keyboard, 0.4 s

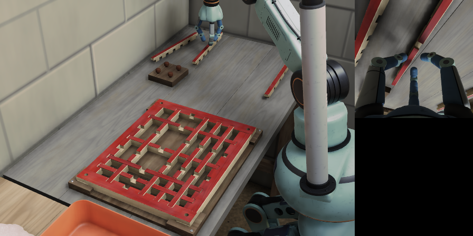R 128 837 1731, 0 100 0, 90 0 -43, 34, tips 0 -25 146, 21 13 147, -21 12 147. Base. Camera 889, 0 58 82, 100 0 0

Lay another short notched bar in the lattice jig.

> f6 w1
